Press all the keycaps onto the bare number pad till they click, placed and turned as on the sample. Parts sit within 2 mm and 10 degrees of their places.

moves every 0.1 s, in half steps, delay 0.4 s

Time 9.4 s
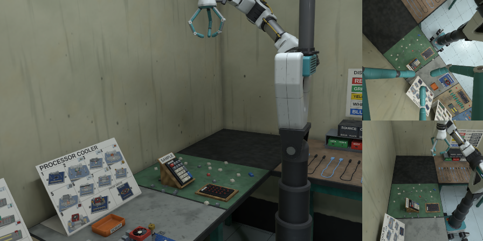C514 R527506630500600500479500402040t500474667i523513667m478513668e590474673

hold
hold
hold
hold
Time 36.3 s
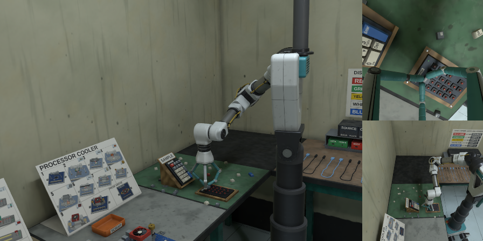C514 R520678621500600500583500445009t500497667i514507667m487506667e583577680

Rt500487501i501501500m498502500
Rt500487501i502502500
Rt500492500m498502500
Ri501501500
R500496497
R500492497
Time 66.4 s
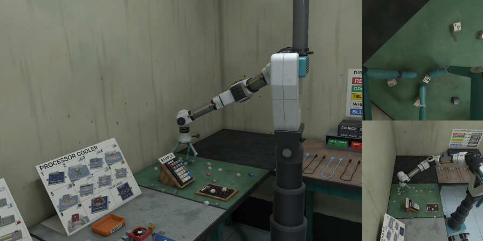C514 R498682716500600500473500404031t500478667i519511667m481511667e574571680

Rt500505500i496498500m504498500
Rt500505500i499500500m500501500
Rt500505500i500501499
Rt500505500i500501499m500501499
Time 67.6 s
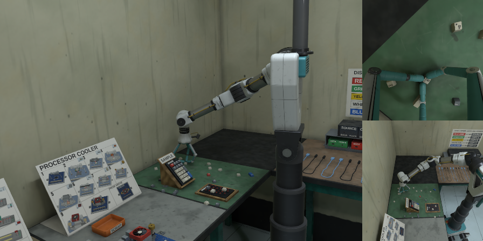C514 R498683716500600500473500404010t500497667i514508667m487508667e574571679

R509444478500512500500
R517450460500522500500
R522464439500532500500
R530482420500540500500
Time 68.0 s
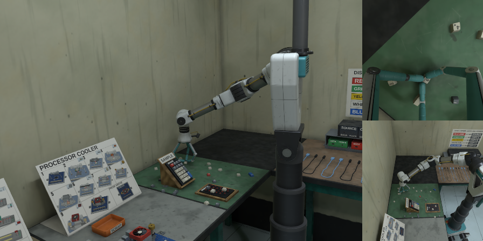C514 R498681716500600500473500404009t500496666i513506668m487506668e575570680

R533490409500548500500
R536496404499552501500
R538496399499554501500
R538498399497554500500
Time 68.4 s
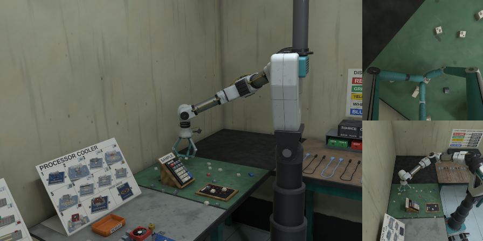C514 R500673710500600500462500407009t500496666i513506668m487506668e583565686

R536496401499554499500e531504504
R535498402499552499500
R536498404499552499500
R536498406500550500500
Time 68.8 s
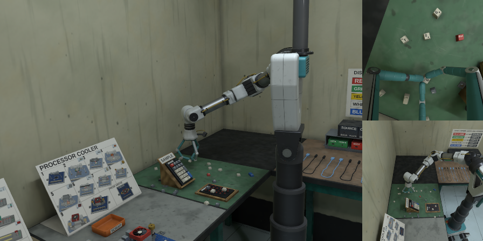C514 R506672694499600500436500423009t500496666i513506668m487506668e593566689

R534496408500550500500
R533498409500548500500
R533498412497548500500
R531498413497546500500
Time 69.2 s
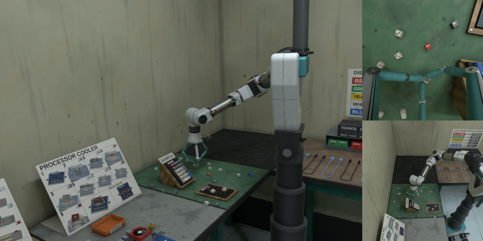C514 R513672675500600500413500451009t500496666i513506668m487506668e599568689

R530498415500546500500
R531498416500544500500
R530498418500544500500e505522490
R530498420500544500500
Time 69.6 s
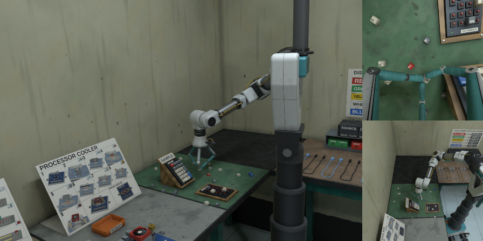C514 R518672661500600500403500475009t500496666i513506668m487506668e601571688

R530498420500542500500
R530498423500542500500
R527498423500540500500
R527498426499540499500
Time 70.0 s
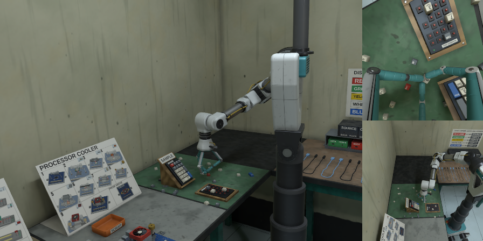C514 R524672647499600500400499503009t500496666i513506668m487506668e603575686

R527500426499538499500
R525500427500538500500
R527504432500536500500
R520512443500530500500
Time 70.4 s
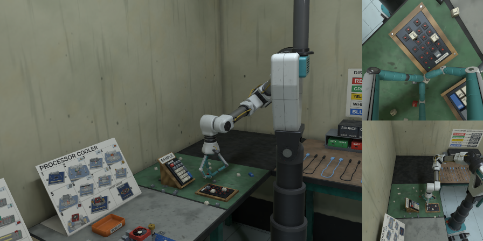C514 R529672632500600500405499532009t500496666i513506668m487506668e602583682

R514518459500522500500
R508516476
hold
hold
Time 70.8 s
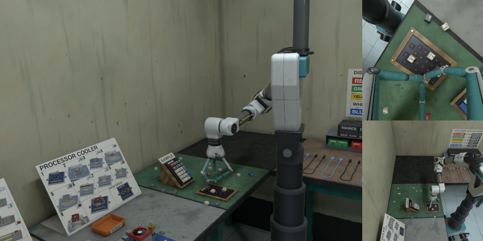C514 R534673619500600500415500553009t500496666i513506668m487506668e602589677

hold
hold
hold
R500498500
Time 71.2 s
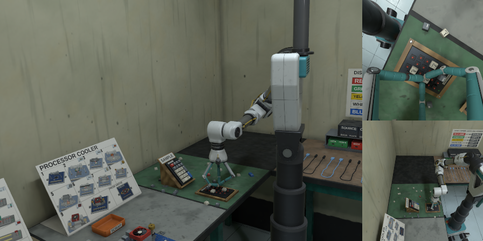C514 R535675616500600500419500559009t500496666i513506668m487506668e602592676

R500500500
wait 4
R500502497
R499504499
R499506499e498494504
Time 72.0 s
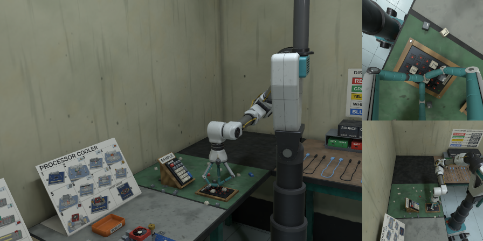C514 R535676616500600500419500558009t500496666i513506668m487506668e603592676

R500506497
R500506497
R503506497
hold
hold
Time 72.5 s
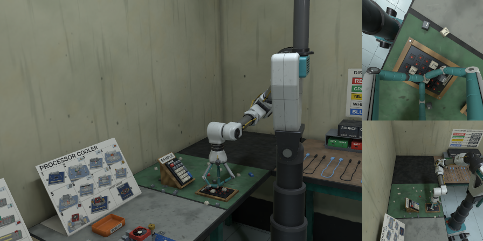C514 R535677616500600500419500558009t500496666i513506668m487506668e602592676

R500500497
hold
hold
hold
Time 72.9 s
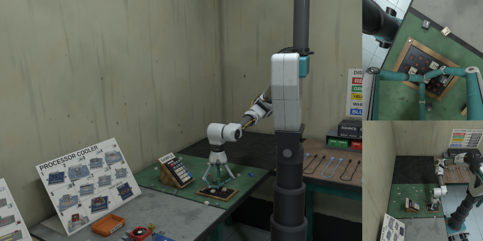C514 R535678616500600500419500558009t500496666i513506668m487506668e602592676

Rt500499500i497500499m503500499
Rt500493500i499501499m500501499
Rt500488501i501502500m498502500
Rt500488501i502502500m498503500
Ri503502500m498502500
hold
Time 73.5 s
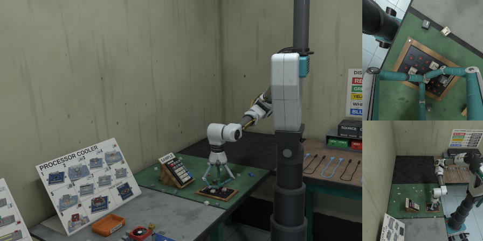C514 R535678616500600500419500558010t500496666i513506668m487506668e602592675

R501496499
R501492499
R497490500
R494490503
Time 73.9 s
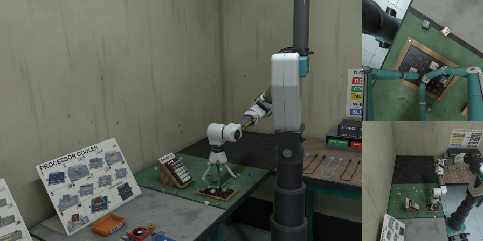C514 R535678616500600500419500558022t500482668i515509668m485509668e602592675

R494492503
hold
hold
R500498497
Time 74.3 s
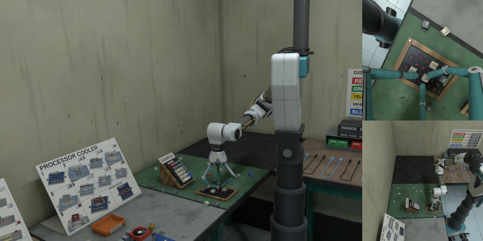C514 R534677616500600500419500558023t500482667i516509667m485509667e602592676

hold
Rt500501500
R499498499t500505500i496498500m504497500
R496498501
R494498503t500505500i496498500m504497500
R496500501t500505500i496498500m504498500
Rt500505500i496498500m504498500
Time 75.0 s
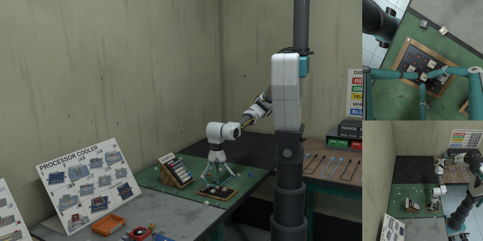C514 R534676617500600500419500558023t500482667i516509667m485509667e602591676

R500502497t500505500i496497500m504498500
R500504497t500505500i496497500m504498500
R500508497t500505500i496497500m504498500
R501512499t500504500i496498500m504498500
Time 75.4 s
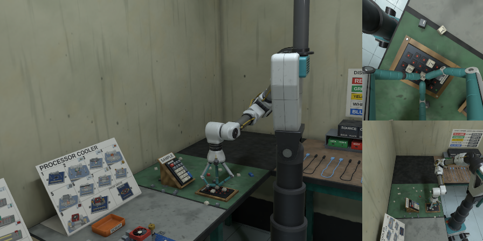C514 R533676617500600500419500558012t500489667i511507667m489506667e601591676

R501514499i496498500m504497500
R501516499t500502499i497498498m503498498
R501516499t500504497i494497496m506496496
R501512499t500506497i492495495m508495495
